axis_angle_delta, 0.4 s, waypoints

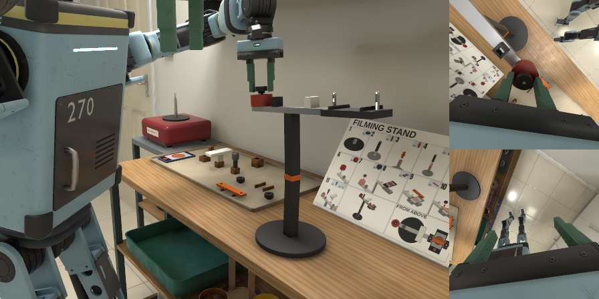R 373 -216 495, 0 0 -100, 0 -100 0, 110. L 423 257 378, 7 -9 -99, -98 17 -9, 39. Base. Camera 556 -757 498, -21 94 -27, 97 22 0

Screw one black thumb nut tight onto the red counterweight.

right position: 0.0 0.0 0.0; rotation: 0.15 0.93 -0.33 0.2
left position: 0.0 0.0 0.1; rotation: -0.07 0.09 0.99 51.4
base: 0.0 0.0 0.0
